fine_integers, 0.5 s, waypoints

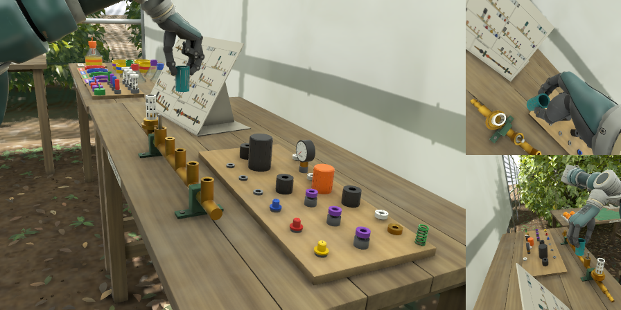R 499 134 215, 0 -1 -100, 99 13 0, 28, tips 15 24 124, 24 67 125, 7 68 125, -10 42 57, -22 41 51. Base. Camera 94 -815 369, 48 81 -34, 87 -49 4
49888,13377,21483,20698,23566,-41,2788,1536,2441,12413,2383,6697,12518,667,6760,12523,-1025,4197,5655,-2175,4136,5137,0,0,0

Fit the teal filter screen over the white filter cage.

43090,17879,21170,20703,23596,-86,1288,1600,3325,12220,2334,6353,12443,645,6171,12326,-1052,4197,5661,-2105,4053,5198,0,-1,0
